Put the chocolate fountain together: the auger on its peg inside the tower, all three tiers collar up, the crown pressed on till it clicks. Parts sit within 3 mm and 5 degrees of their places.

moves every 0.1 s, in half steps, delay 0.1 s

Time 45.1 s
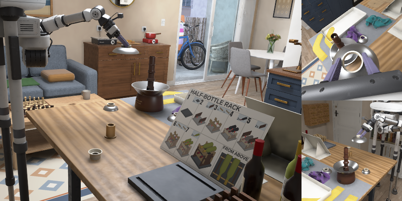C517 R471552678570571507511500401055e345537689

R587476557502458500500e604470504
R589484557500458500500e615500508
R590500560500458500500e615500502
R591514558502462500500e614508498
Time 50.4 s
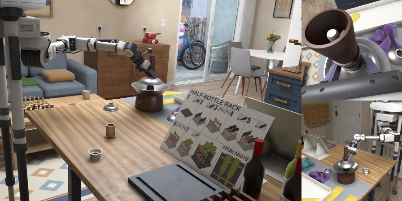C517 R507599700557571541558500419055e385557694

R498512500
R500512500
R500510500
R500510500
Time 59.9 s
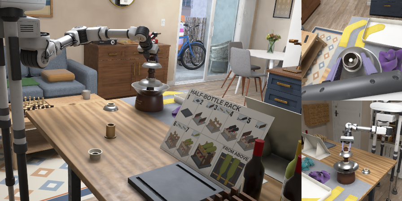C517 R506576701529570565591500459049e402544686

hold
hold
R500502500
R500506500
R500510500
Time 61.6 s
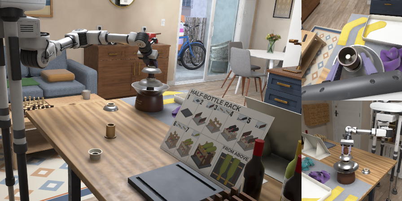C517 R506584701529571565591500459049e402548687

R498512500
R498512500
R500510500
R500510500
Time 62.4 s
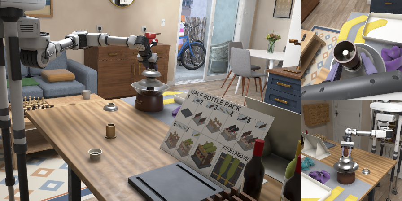C517 R506588701529571565591500459049e402550688

R500510500
R500512500
R500500500
hold
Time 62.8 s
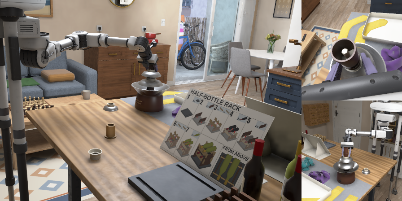C517 R506589701529570565591500459049e402550688

hold
hold
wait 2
R500500500500500500522
hold
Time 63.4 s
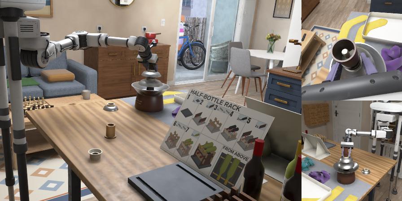C517 R506589701529570565591500459049e402550688

hold
hold
hold
hold
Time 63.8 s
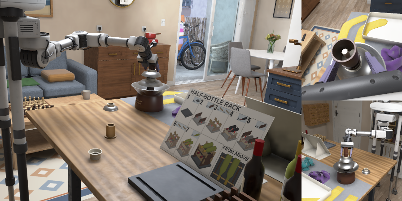C517 R506589701529570565591500459071e402550688

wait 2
R495486488
R487468470500500500494
R478442449
R471432437
R461444434498496501500
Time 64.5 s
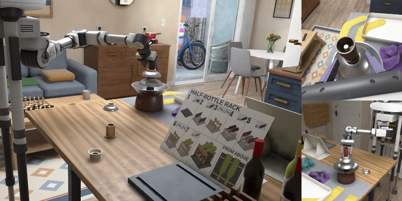C517 R503583695529570565591500459071e401547687

R449472440498492501500
R435512447496486501500e481478501
R419548453495480503500e476482504
R411574461493474502500e474482504
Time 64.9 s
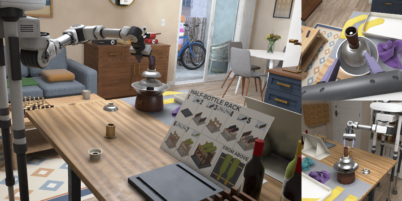C517 R491578682525572565594500465065e397540687

R411584467493474502500e476490504
R414590474491474502500e479490503
R416592475491474502500e483494504
R417594479491474502500e483512508
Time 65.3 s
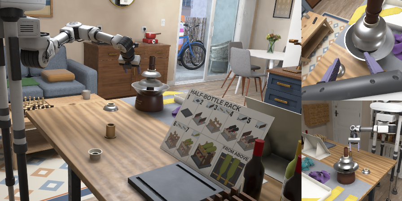C517 R476592676514574565598499479065e393538688

R420596480493474502500e490516508
R423598487493474502500e490514508
R427598494493474502500e489524510
R437594505494478500500
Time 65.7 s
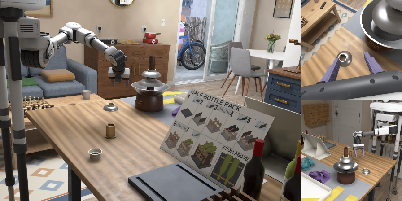C517 R460611673502577563600500497065e391540689

R453588515494484500500
R472566520496490501500
R486544521
R497520514
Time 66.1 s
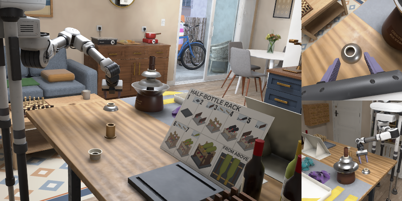C517 R449629675494580560600500510065e387549692

hold
R500500500
hold
hold
R496514509
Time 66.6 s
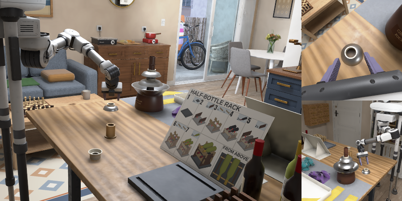C517 R449631676494580560600500510065e387550692

R493530521
R490544532
R491544535
R493538529
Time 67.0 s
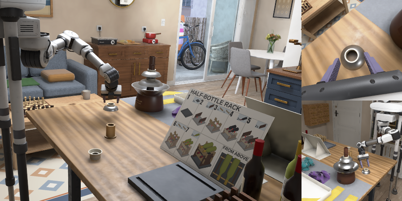C517 R448637681494580560600500510065e385552693

R497526520500500500466
R499514512
R499508504
hold
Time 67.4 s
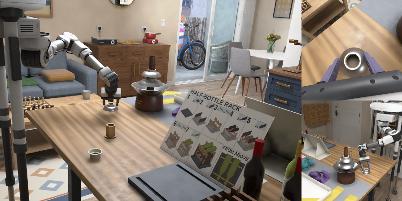C517 R447642685494580560600500510064e383555694

hold
hold
hold
R500484500
R502462500
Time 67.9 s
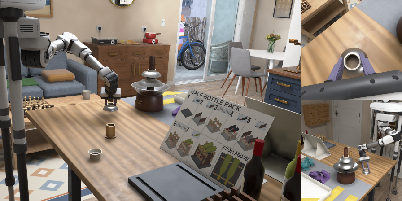C517 R447642685494580560600500510042e383555694

R506426501500506498500
R512402503500512498500
R517388504500520500500
R523388506500526500500
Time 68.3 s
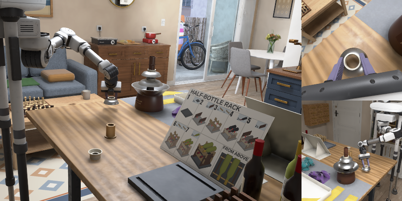C517 R448629685497580560600499506042e380547693

R527388507500530500500
R531388508500530500500e456466493
R534390511500530500500e460478494
R536392511500532500500e468496498
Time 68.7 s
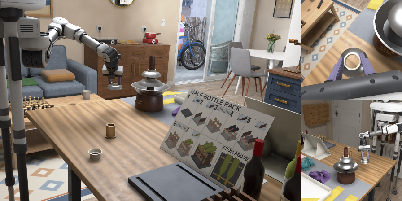C517 R453607686508580559599500486042e372535691

R540392512500532500500e475500500
R545394511500532500500e486496499
R550398515500530500500
R554400514502532499500
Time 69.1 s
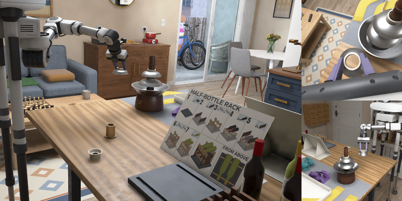C517 R461585688521580556594500465042e366534690

R560402515500532498500e516484494
R566404517500532498500e532512504
R571412520500530500500e546518505
R579422522500532500500
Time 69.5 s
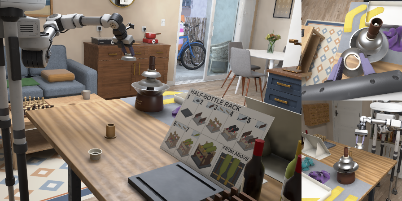C517 R473565691533580550584500445042e369531690

R587432522500532500500
R595444524500532498500
R597470524502528499500
R593498525502524499500
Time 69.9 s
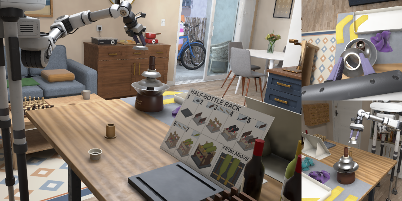C517 R490551695542581541570500428042e381531689

R571532520502518499500
R546552514500512498500
R523556508500506498500
R510542502
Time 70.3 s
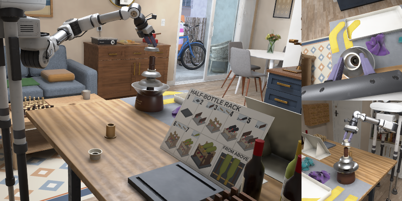C517 R505555699548580536560500420042e392536688

R502524499
hold
R498502500
hold
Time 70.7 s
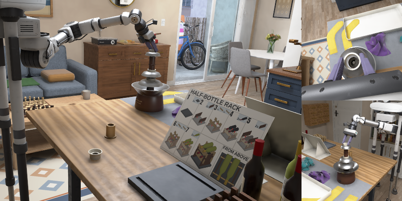C517 R506561700549580535559500419042e391538689

hold
R500502500
R500506500
R500510500
R500510500
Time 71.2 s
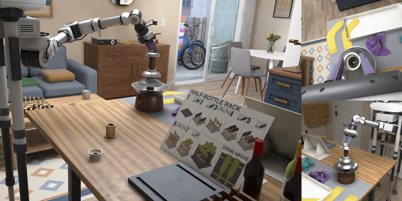C517 R506561700549580535559500419042e391539689

R498510500
R499510498
R500510498
R500510500
